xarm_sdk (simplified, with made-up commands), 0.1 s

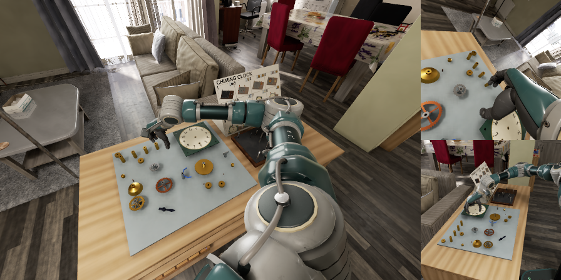R 559 -265 147, -2 0 -100, 99 12 -2, 62, tips 15 7 124, 24 82 125, 6 86 125, -10 40 66, -22 39 60. Base. Head -49 47. Camera 105 -65 649, 45 -51 -73, -75 -66 0
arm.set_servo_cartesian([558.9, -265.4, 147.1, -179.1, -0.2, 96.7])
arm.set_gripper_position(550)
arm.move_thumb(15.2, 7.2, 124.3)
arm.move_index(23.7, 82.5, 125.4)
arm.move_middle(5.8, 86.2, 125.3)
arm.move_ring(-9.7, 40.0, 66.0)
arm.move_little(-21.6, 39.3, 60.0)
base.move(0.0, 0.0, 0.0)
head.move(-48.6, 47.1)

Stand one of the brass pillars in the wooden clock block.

arm.set_servo_cartesian([602.7, -273.8, 126.2, -179.4, 0.2, 91.1])
arm.set_gripper_position(367)
arm.move_thumb(15.2, 18.6, 124.3)
arm.move_index(23.8, 71.6, 125.4)
arm.move_middle(5.8, 74.3, 125.3)
arm.move_ring(-9.7, 40.0, 66.5)
arm.move_little(-21.5, 39.3, 59.9)
base.move(-0.2, 0.2, 0.0)
head.move(-48.5, 47.1)
